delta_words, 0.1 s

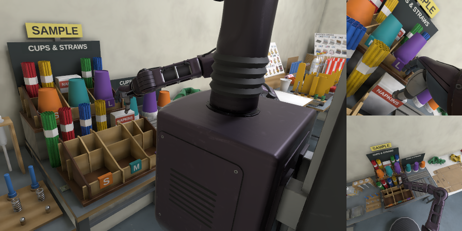R -185 312 815, -24 93 27, -60 -37 71, 54, tips 13 6 105, 20 73 106, 5 73 105, -8 34 56, -18 33 50. Base. Camera 452, 2 39 92, 100 -5 0

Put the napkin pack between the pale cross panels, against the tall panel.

R left 1 away 7 tipaway 1 close 1t500500500i500500500m500500500r500500499l500500500 B500500500
